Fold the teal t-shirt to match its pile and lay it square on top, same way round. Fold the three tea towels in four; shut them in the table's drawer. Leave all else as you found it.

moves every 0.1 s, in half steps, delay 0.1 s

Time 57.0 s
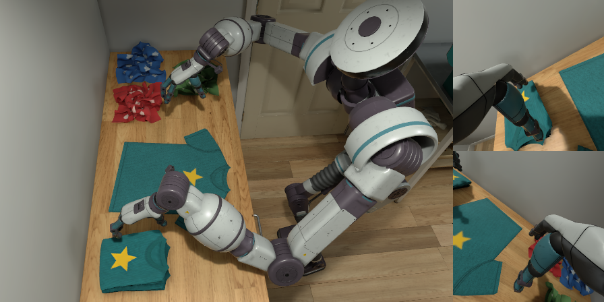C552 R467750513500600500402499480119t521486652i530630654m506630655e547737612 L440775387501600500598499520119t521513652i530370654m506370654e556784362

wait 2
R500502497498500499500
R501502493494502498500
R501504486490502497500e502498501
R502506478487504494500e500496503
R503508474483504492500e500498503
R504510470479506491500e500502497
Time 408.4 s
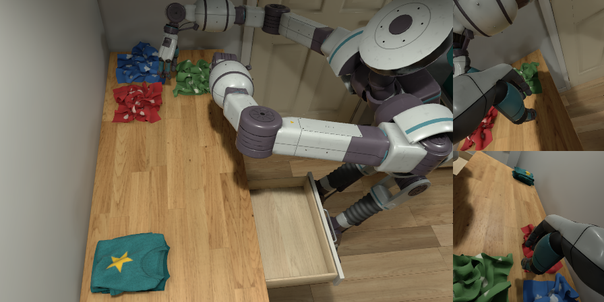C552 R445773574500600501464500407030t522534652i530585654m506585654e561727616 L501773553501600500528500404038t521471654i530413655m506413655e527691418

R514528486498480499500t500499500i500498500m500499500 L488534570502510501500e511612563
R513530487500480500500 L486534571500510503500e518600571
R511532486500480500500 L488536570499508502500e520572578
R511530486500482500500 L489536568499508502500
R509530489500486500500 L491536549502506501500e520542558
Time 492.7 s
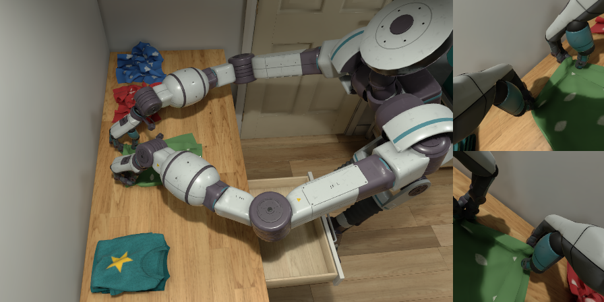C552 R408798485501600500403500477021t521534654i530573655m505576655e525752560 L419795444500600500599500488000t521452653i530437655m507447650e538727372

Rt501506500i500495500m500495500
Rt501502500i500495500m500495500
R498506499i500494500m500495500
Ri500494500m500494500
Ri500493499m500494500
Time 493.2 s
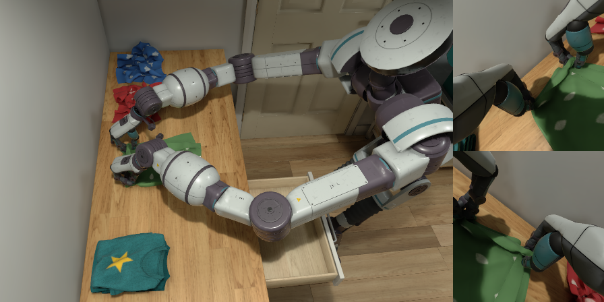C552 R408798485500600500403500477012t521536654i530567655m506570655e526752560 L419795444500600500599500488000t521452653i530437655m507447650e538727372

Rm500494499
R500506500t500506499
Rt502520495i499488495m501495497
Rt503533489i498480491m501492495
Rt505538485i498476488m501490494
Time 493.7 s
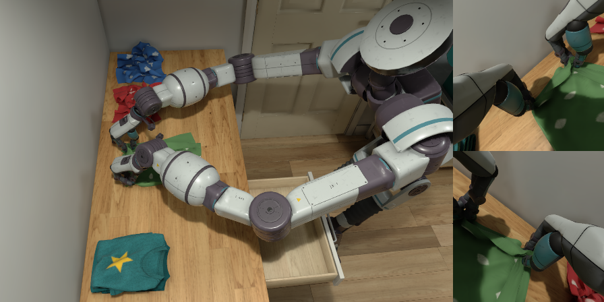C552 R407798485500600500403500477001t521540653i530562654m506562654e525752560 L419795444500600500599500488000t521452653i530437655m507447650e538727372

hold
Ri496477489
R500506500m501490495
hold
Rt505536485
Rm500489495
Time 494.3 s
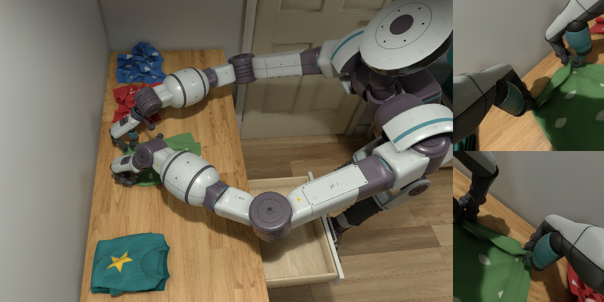C552 R407798485500600500403500477000t521541653i530561654m507562653e526752560 L419795444500600500599500488000t521452653i530437655m507447650e538727372

hold
Rt505537485
hold
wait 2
Rm503490495
hold
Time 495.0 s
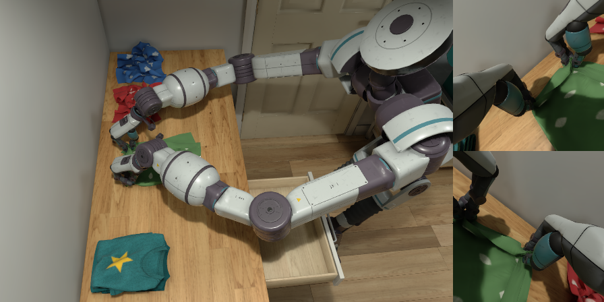C552 R407798485500600500403500477000t521542653i530560654m504561654e526752560 L419795444500600500599500488000t521452653i530437655m507447650e538727372

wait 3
R500506500t504536485m499488493
hold
hold
R502496501
R502488501
R502482501500498500500
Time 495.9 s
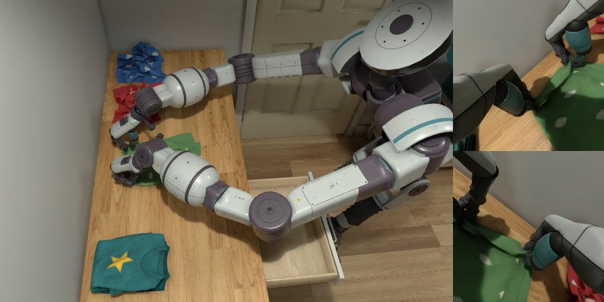C552 R408798485500600500403500477000t521543653i530560654m507561654e526752560 L419795444500600500599500488000t521452653i530437655m507447650e538727372

R503480500
R504478501
R504480501
R502486501m500492495
hold
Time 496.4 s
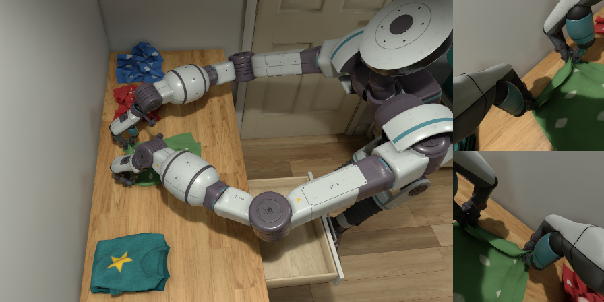C552 R408793486500600500403500476000t521543653i530561654m507559653e525750561 L418795444500600500599500488000t521452653i530437655m507447650e538727372

hold
hold
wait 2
R503490500
R505480497
R507474498
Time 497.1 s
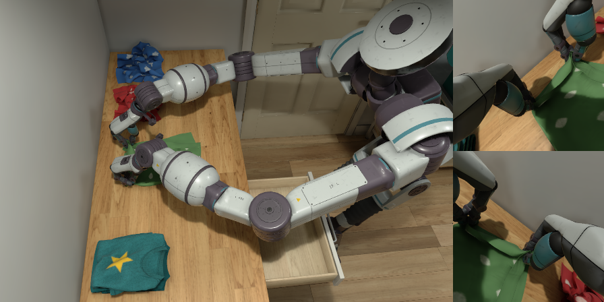C552 R409791485500600500403500476000t521543653i530561654m507558653e525750562 L418795444500600500599500488000t521452653i530437655m507447650e538727372

R507474498
R507474498
R508474496
R504484498
hold
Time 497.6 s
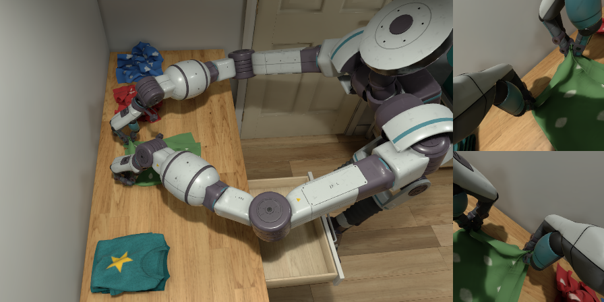C552 R411785485500600500403500476000t521543653i530561654m507558653e525748563 L418795444500600500599500488000t521452653i530437655m507447650e538727372

hold
hold
hold
R499516502501500498500
R496532505503500497500
R496542505501502496500
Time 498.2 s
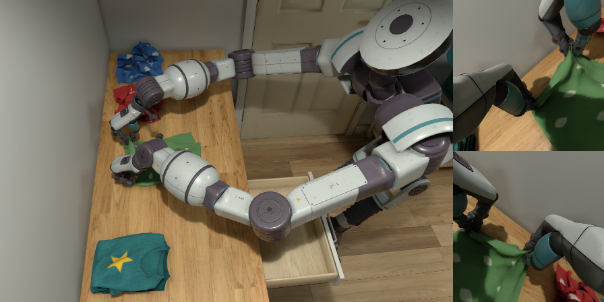C552 R410785485500600500403500476000t521543653i530561654m507558653e525748563 L418795444500600500599500488000t521452653i530437655m507447650e538727372

R495538506501502496500
R496534505501500496500
R499530504503500497500e497500495
R502528501503500497500
R500524503501500496500
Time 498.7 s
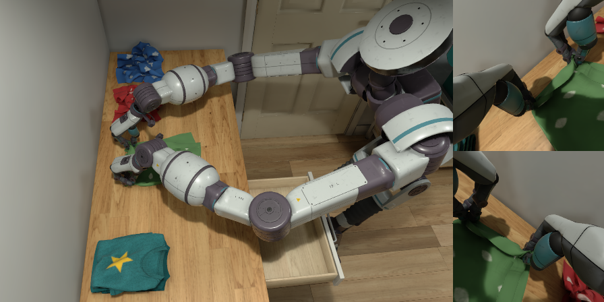C552 R410795486504600502403505477000t521543653i530561654m507558653e525750560 L418795444500600500599500488000t521452653i530437655m507447650e538727372

R499516502
hold
hold
R500502500
hold
hold
hold
R500504500
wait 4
Rt504530488i498482491m500496497
Rt502510496i499504500m499511501
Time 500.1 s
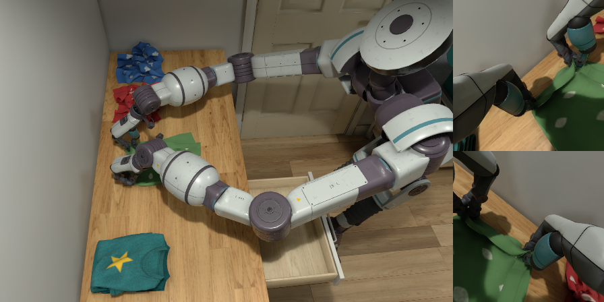C552 R410798486506600502403506477000t521543653i531561654m507558653e525750560 L419795444500600500599500488000t521452653i530437655m507447650e538727372

Rt501488500i499522501m499526503
Rt501478501i500527501m500531503
Rt501474502i500525500m500523501
Rt500486501i500517499m500512500
Rt500496500i500511498m500505499
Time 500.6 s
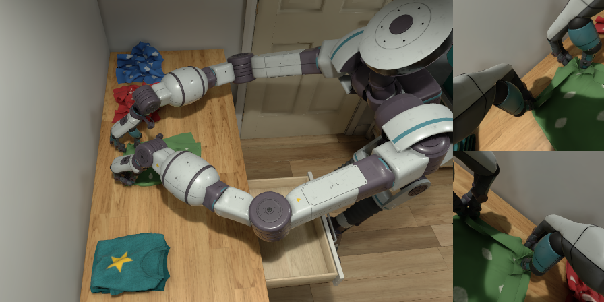C552 R410798486506600502403506477040t521527653i530586655m506589655e525750560 L418795444500600500599500488000t521452653i530437655m507447650e538727372

R500500500501500498500i500507499
Ri500502500
Ri500498501
R497502500i500496500
R496502499499500502500t500505500i500499500m500499500
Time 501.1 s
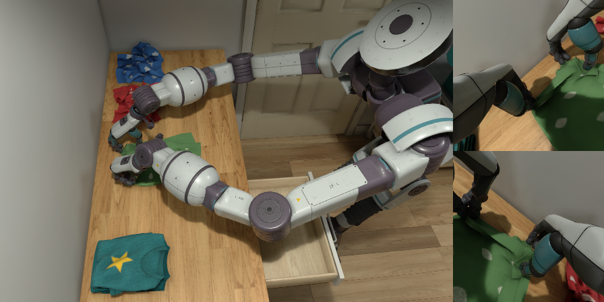C552 R410798486507600502403507477052t521523653i530597654m506593654e524750559 L418795444500600500599500488000t521452653i530437655m507447650e538727372

R494502498t500510499i500497500m500497500
R494504498t501513498i500495499m500496499
R493504499t500508499i500496500m500496500
R493502499t500503500
R493502499500500503500t499488501i500503501m500504501
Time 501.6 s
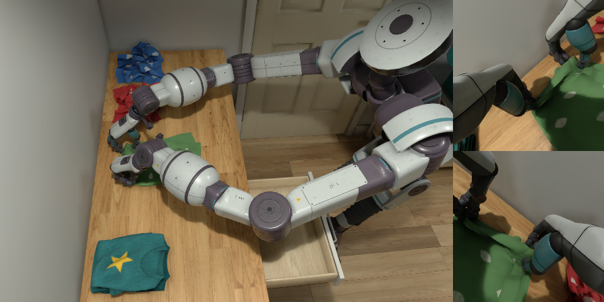C552 R408798486506600502403506477035t522534652i530590654m506590654e524750558 L419795444500600500599500488000t521452653i530437655m507447650e538727372

Ri500505501
R496504499t500490501i500505501
R493504499i500504501m500501500
R491504498i500504501
R491504498500500500500
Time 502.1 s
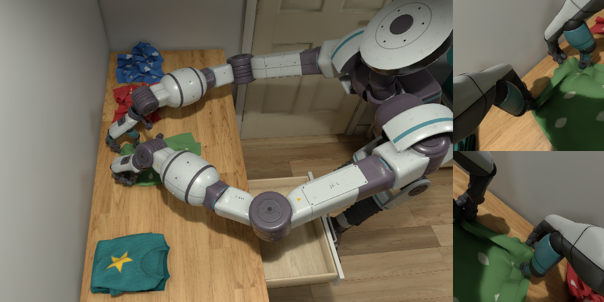C552 R407798486504600502403505477050t521523653i530592655m506593655e524750557 L419795444500600500599500488000t521452653i530437655m507447650e538727372

R494506498i500503500
R494504498500500500500
R494504498
R493504497500500500500
R493504497
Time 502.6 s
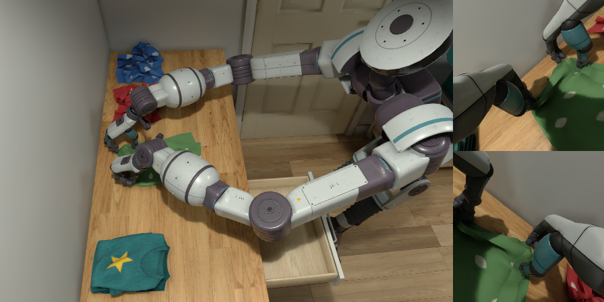C552 R405798485504600501403504477051t521522653i530594655m506593655e523750556 L419795444500600500599500488000t521452653i530437655m507447650e538727372

R493502497499500502500
R494504498
Ri501501500
hold
hold
R500488500
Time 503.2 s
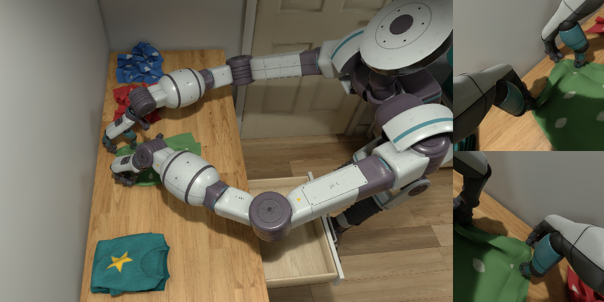C552 R404798485503600500403503477051t521522653i530594655m506593655e523750555 L419795444500600500599500488000t521452653i530437655m507447650e538727372

R502476501i500501500
R510474503500496500500i500499500
R522486508502492501500
R528492510500490503500
R527492511499490502500
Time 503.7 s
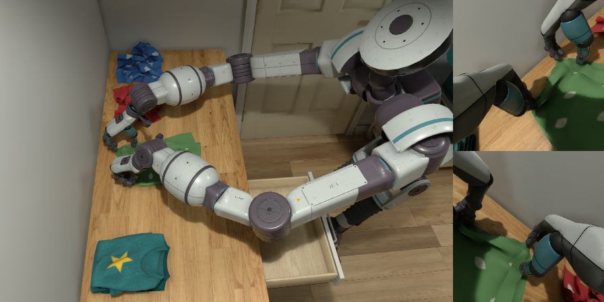C552 R406794485502600501403502474051t522522653i530594655m506593655e524750558 L418795444500600500599500488000t521452653i530437655m507447650e538727372

R527492511499488502500
R525494510499490502500
R518496507500494500500
hold
hold
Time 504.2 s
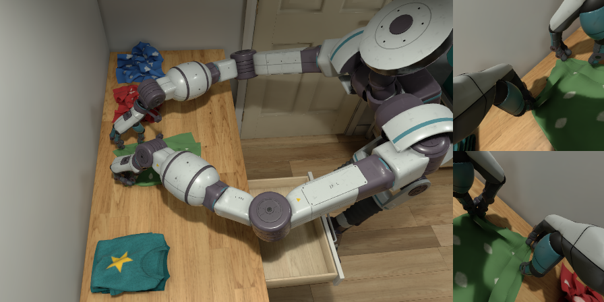C552 R412793488500600501406500467051t522522653i530594655m506593655e528751566 L418795444500600500599500488000t521452653i530437655m507447650e538727372

hold
R500502503497488503500
R502504507495478506500
R507506511494472508500
R508506509495472506500
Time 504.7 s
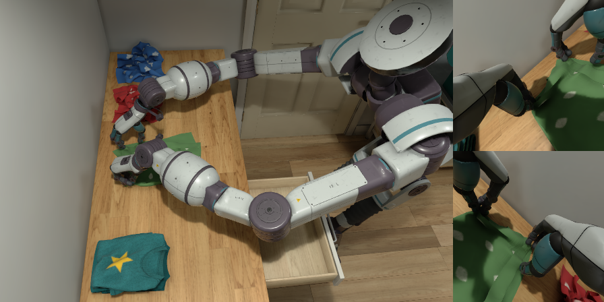C552 R412793489498600500409498459051t522522653i530594655m506593655e529751568 L418795444500600500599500488000t521452653i530437655m507447650e538727372

R507506508495472506500i499499500
R505506507495474506500
R503512503496484505500
R502514501
R500514500498498499500
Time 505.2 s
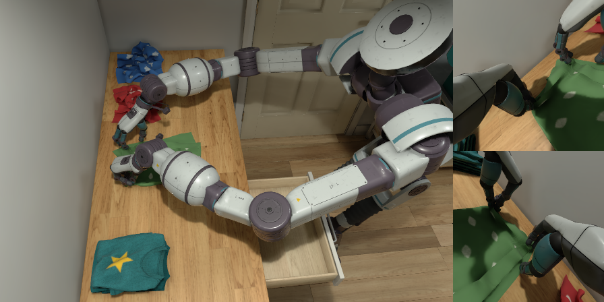C552 R413794490493600495420492441050t522522653i530593655m506593655e532752572 L418795444500600500599500488000t521452653i530437655m507447650e538727372

R500512500e500498503
R500508500
R500504500
hold
hold
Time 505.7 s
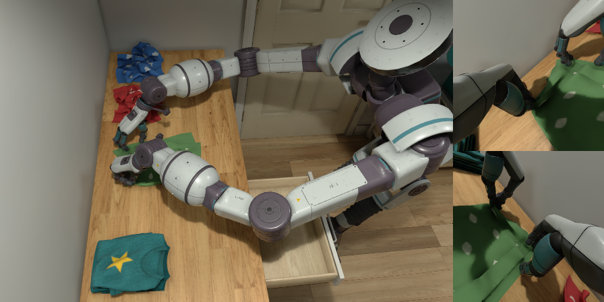C552 R413797490493600494420491440050t522522653i529593655m506593655e532752572 L418795444500600500599500488000t521452653i530437655m507447650e538727372

hold
R500502500
R500506500
R500508500
R500508500
R500510500
hold
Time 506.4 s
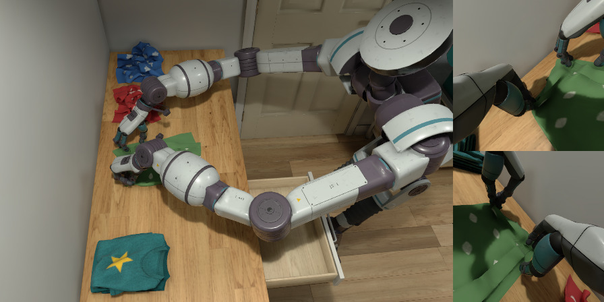C552 R414798490494600494420491440050t522523653i529593655m506593655e532753572 L419795444500600500599500488000t521452653i530437655m507447650e538727372

hold
hold
R500508500
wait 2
R498508499501500498500
R498508499505500497500
R498508499505500497500
Rt499500500
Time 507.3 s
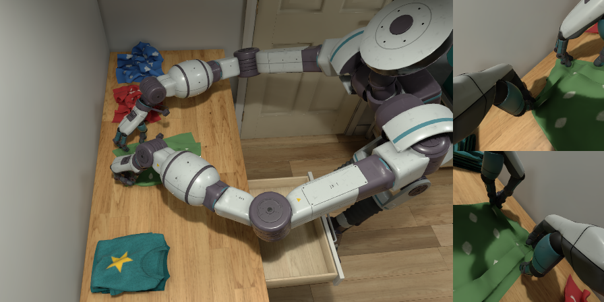C552 R413798490495600496420494440050t522523653i529593655m506593655e531752571 L419795444500600500599500488000t521452653i530437655m507447650e538727372

R500508500
Ri501500500
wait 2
R499508502501500498500
R497508500501500496500
R498508499501500496500
